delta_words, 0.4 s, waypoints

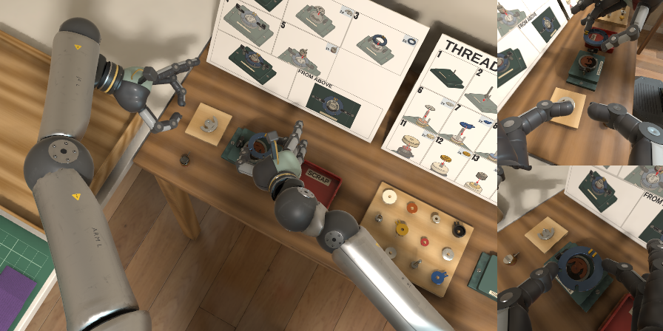R 19 1168 437, -23 65 73, 95 -2 32, 51, tips 0 -35 145, 23 84 143, 0 34 147, -23 85 142. L -144 1147 509, 80 57 -17, -22 1 -98, 15, tips 0 17 129, 23 -103 129, 0 -15 130, -23 -103 129. Camera 1271, -1 95 32, 100 1 0

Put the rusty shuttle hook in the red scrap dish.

R right 71 up 26 near 57 cw 3 close 15t500511498i500503498m500483497r500497501 L right 62 down 10 near 24 cw 4 tipright 1 open 1t500500500i500500500m500500500r500500500
